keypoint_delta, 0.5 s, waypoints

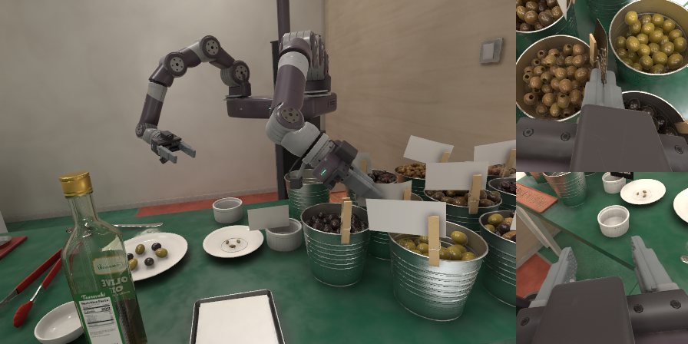R -273 209 945, 73 34 -59, -63 1 -78, 68. L 213 217 515, 74 63 -25, -47 21 -86, 4. Camera 376, -2 29 96, 100 7 0

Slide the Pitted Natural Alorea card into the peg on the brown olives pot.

R500500500 L500500500502499504498501496
